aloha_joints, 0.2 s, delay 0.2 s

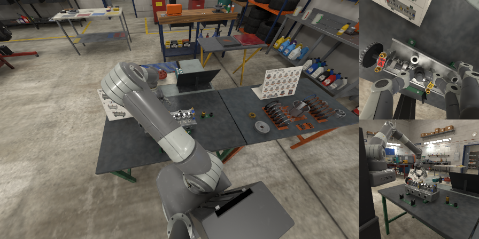R joints -32 48 -45 95 22 64 35, 642 3 247, 0 -1 -100, 17 -99 0, 21, tips 0 -23 175, 30 95 176, 0 22 177, -30 95 176. Torso joints 901. Base. Head -26 55. Camera 5 125 960, 52 -26 -82, -44 -90 0
[-0.562, 0.831, -0.788, 1.660, 0.387, 1.118, 0.615, 0.14, 0.000, -0.023, 0.175, 0.030, 0.095, 0.176, 0.000, 0.022, 0.177, -0.030, 0.095, 0.176, 0.901, 0.000, 0.000, 0.000, -0.459, 0.957]

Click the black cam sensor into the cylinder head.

[-0.563, 0.895, -0.752, 1.648, 0.456, 1.061, 0.633, 0.04, 0.000, -0.001, 0.166, 0.030, 0.095, 0.176, 0.000, -0.012, 0.162, -0.030, 0.095, 0.176, 0.901, 0.000, 0.000, 0.000, -0.457, 0.958]
